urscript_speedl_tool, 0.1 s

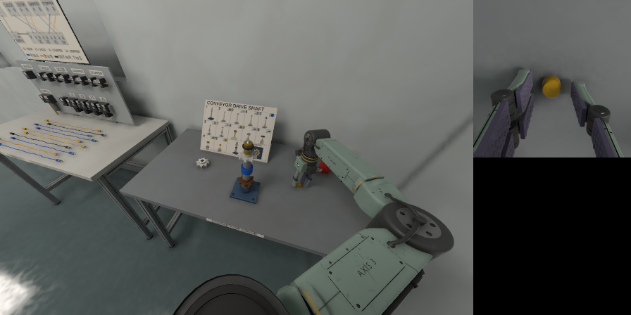R 301 574 498, 0 100 0, -98 0 -22, 40. Base. Camera 604, 0 65 76, 100 0 0

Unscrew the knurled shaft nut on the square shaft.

speedl(in_tool([0.003, 0.036, -0.153, 0.01, -0.01, 0.26]), a=5)
rq_move(170)
set_base([0.000, 0.000, 0.00])
